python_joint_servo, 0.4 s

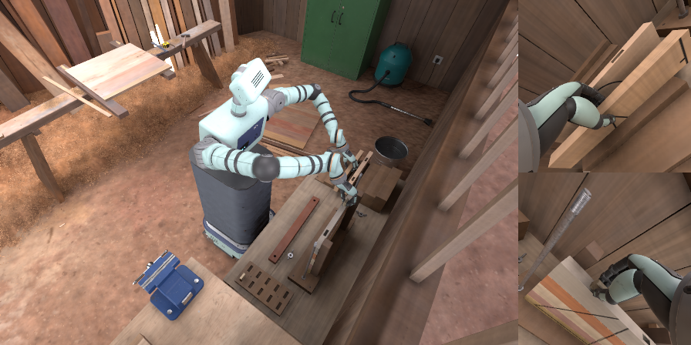R joints 121 31 -105 82 95 -71 104, 610 9 302, 7 -6 -100, 100 0 7, 6, tips 12 30 104, 18 48 105, 4 48 106. L joints 25 78 -41 108 42 -44 70, 498 384 82, 12 0 -99, -99 0 -12, 17, tips 13 -33 104, 18 -63 105, 3 -63 105. Torso joints 216. Base. Camera 710 -736 1286, -38 51 -77, 80 60 0
right.servo_j([2.112, 0.539, -1.841, 1.429, 1.653, -1.238, 1.818])
right.gripper.move(0.006)
right.move_thumb(0.012, 0.030, 0.104)
right.move_index(0.018, 0.048, 0.105)
right.move_middle(0.004, 0.048, 0.106)
left.servo_j([0.432, 1.356, -0.710, 1.878, 0.738, -0.770, 1.225])
left.gripper.move(0.017)
left.move_thumb(0.013, -0.033, 0.104)
left.move_index(0.018, -0.063, 0.105)
left.move_middle(0.003, -0.063, 0.105)
torso.move(0.216)
base.move(0.000, 0.000, 0.000)

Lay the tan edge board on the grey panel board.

right.servo_j([2.111, 0.539, -1.841, 1.430, 1.653, -1.238, 1.818])
right.gripper.move(0.005)
right.move_thumb(0.012, 0.031, 0.104)
right.move_index(0.018, 0.049, 0.105)
right.move_middle(0.004, 0.049, 0.105)
left.servo_j([0.441, 1.385, -0.703, 1.902, 0.770, -0.782, 1.228])
left.gripper.move(0.002)
left.move_thumb(0.012, -0.047, 0.099)
left.move_index(0.018, -0.055, 0.104)
left.move_middle(0.003, -0.056, 0.103)
